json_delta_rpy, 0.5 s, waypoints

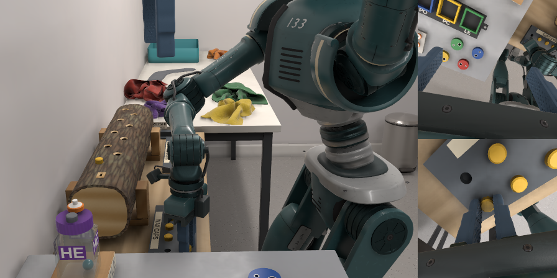R 354 117 30, 1 0 -100, -55 -84 -1, 17. L 416 347 482, 0 0 -100, 6 -100 0, 110. Base. Camera 465 975 571, -17 -93 -34, -98 18 0

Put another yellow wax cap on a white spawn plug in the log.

{"right": {"position": {"x": 4.3, "y": -8.9, "z": 38.5}, "rotation": {"roll": 0.2, "pitch": -0.1, "yaw": -0.6}, "grip": 0.07}, "left": {"position": {"x": 0.3, "y": 0.2, "z": -0.3}}, "base": {"forward": -0.6, "left": -0.2, "turn_left": 0.0}}
